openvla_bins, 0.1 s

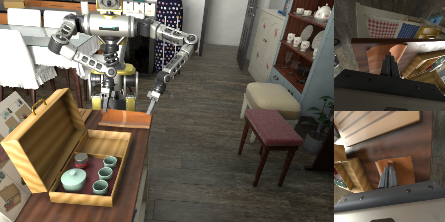R -337 -4 1355, -15 99 5, 1 -5 100, 2. L -99 8 1362, -39 92 4, -1 4 -100, 2. Base. Camera 726, 6 -87 -48

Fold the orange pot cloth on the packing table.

129 130 133 126 128 128 0 128 130 134 125 128 129 0 128 128 128
